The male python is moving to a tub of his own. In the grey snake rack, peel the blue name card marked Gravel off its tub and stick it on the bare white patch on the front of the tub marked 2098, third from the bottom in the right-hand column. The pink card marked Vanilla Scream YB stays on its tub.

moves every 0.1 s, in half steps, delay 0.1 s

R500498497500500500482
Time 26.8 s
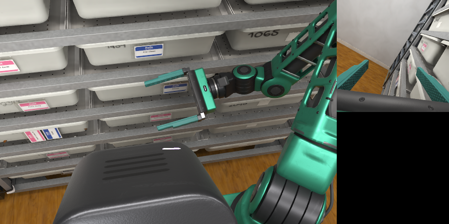C555 R492677376404517476471465589128e606583377

R487512495499502491500
R463536492495502479464
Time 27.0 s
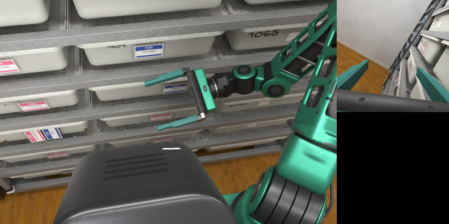C555 R492678376405517476471466589128e606583377

R436558489494506467500
R423574491494510460460
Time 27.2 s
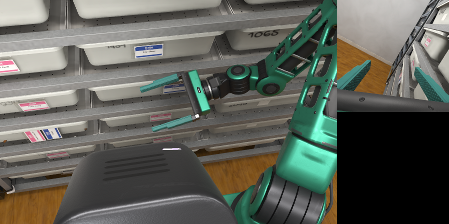C555 R487683376406525476469470590101e602581378

R414584490493516456482
R409590493494520453479
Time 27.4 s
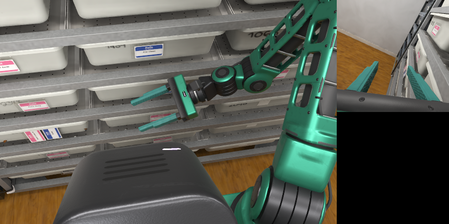C555 R478691375410538479469477592073e592578379

R408592495496526456500
R404594500498530460482
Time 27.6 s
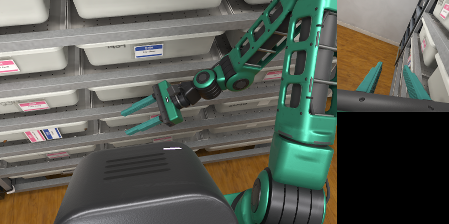C555 R469701374416552484473485595055e578576379

R409590503500532466500
R406590506502532469481
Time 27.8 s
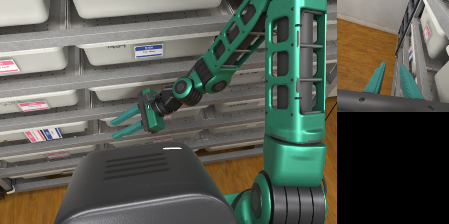C555 R459711374422562492481489597037e563575380

R407592510504536475500
R407590515506536484490
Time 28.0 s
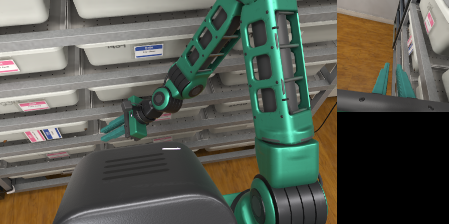C555 R449720375428570501491490599019e548577379

R410588518507536493500
R410590522507536500500
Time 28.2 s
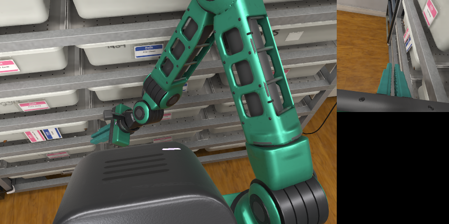C555 R439730377432572511503488599007e532582379

R411588527508532511500
R413586533507530524500
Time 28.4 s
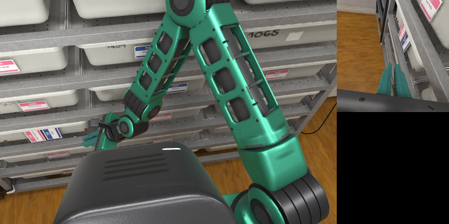C555 R430739379433571520515486598007e518590379

R422580536507524534500
R440560536505514541500
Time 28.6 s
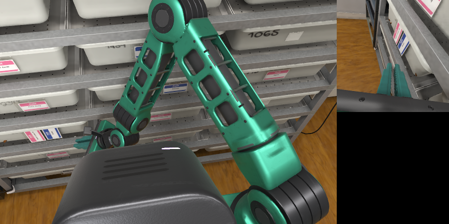C555 R420748383428564528526486596007e509604382

R458546537501508543500e533688577
R472534537501502543500e545684566
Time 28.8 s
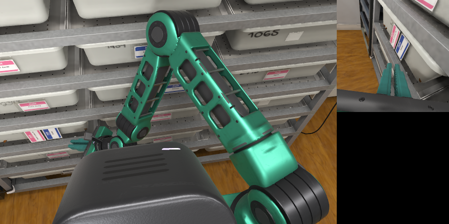C555 R413755387420550532532491594007e509629391

R483522532500498542500
R494500509501500502500
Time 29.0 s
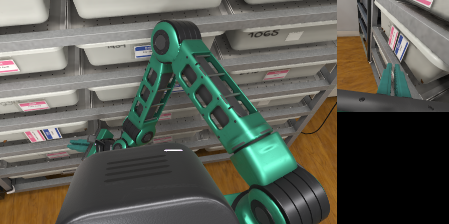C555 R413754386419549533532490594007e509630392

R497506512
hold
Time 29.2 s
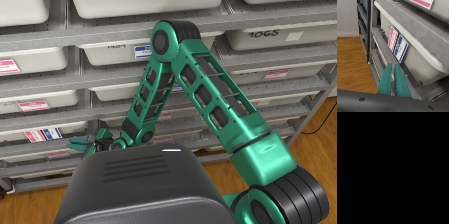C555 R412754387419548533532490594007e509631392

hold
hold
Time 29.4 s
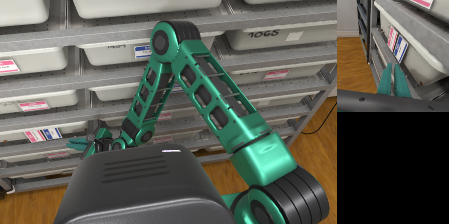C555 R412754387419548533532490594007e509631392

R502500499e494508499
Re487502492
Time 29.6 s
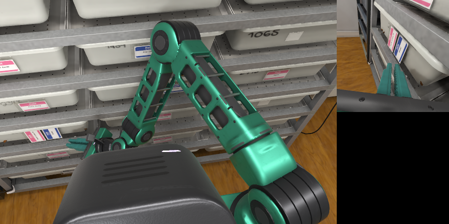C555 R412754387419548533532491594007e509631392

Re479498488
R500496500e483500490
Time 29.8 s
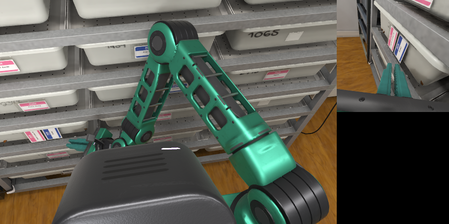C555 R412755387419549533532491594007e507630391

hold
R500498500
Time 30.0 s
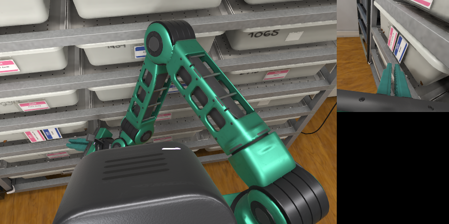C555 R412754387419548533532491594007e505628389

hold
hold
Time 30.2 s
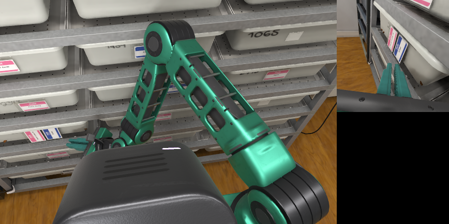C555 R412754387419548533532491594007e505628389

hold
R499500498
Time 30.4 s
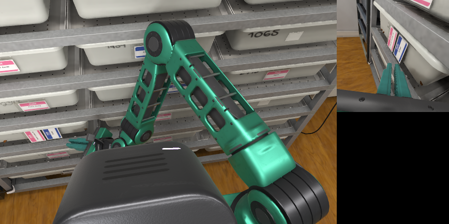C555 R412755387419548533532491594007e505628389

R497504500500500503500e494526502
R497510502499500508500e487536499
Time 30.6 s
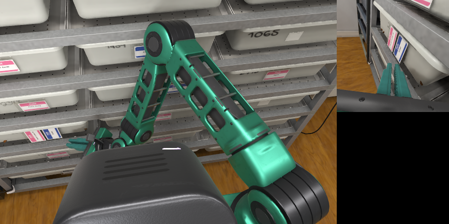C555 R412755387419548533533491594007e504629389

R496514505498500511500e482546498
R495514506499500513500e478554496
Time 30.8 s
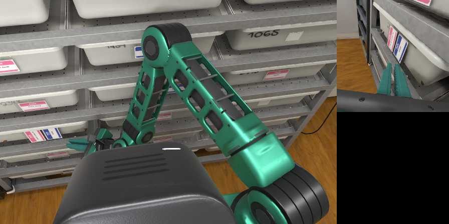C555 R411757388417545532533493594007e502632388

R496512508500500514500e475560493
R499512508499500516500e473564490
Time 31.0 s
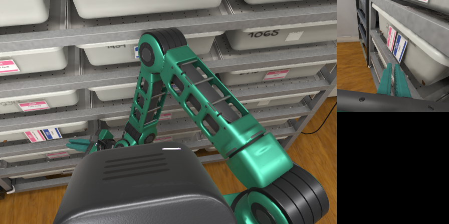C555 R411758389415541532533495594007e499636387

R502508513500500517500e473564490
R504504512502500516500e475564489
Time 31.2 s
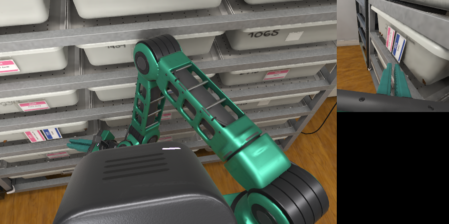C555 R411759390413537532533497594007e496641385

R507502510500500514500e479560488
R506498508502500513500e483554490
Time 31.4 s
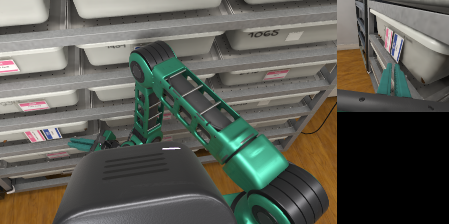C555 R411760391411534532533498594007e495643384

R505496507503500510500e490546493
Re495536496
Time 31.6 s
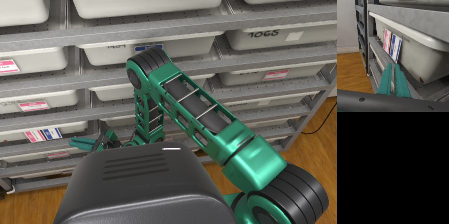C555 R412760392410530532533499594007e492647383

R502496499501500504500
hold
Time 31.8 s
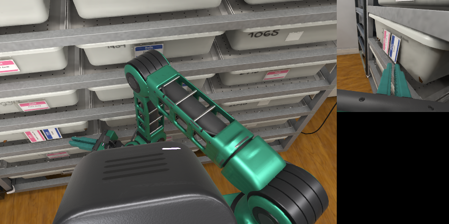C555 R412759393410528532533500594007e491650382

hold
hold
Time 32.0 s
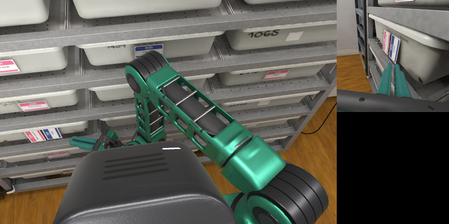C555 R412759393409528532533500594007e491651382

hold
hold
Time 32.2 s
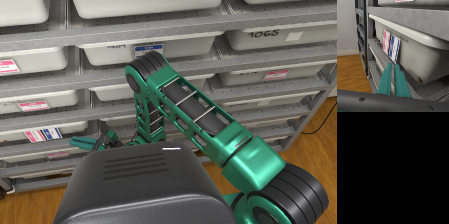C555 R412759393409528532533500594007e491651382

R504496495
hold
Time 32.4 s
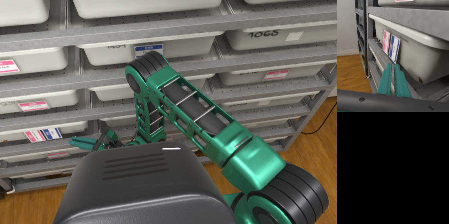C555 R412759393409528532533500594007e491651382

hold
hold
